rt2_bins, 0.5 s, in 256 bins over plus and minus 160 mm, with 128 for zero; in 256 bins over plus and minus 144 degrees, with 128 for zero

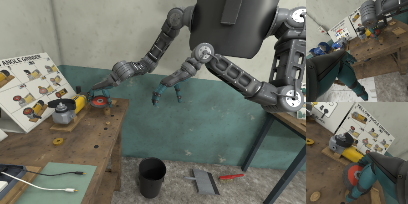R 394 -491 80, -1 -12 -99, 31 -94 12, 96, tips 15 -12 123, 21 105 124, 3 93 125, -12 94 121. L 364 -140 182, 0 0 -100, -68 74 0, 96, tips 15 12 123, 21 -106 124, 4 -106 125, -13 -107 122. Base. Camera 890 15 427, -83 -35 -43, -43 90 10

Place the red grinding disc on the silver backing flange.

0 200 98 182 121 124 112 39 128 128 128 128 128 128 128 130 128 128 128 128 128 128 128 128 128 128 0 128 128 128 128 128 128 128 128 128 128 128 128 128 128 128
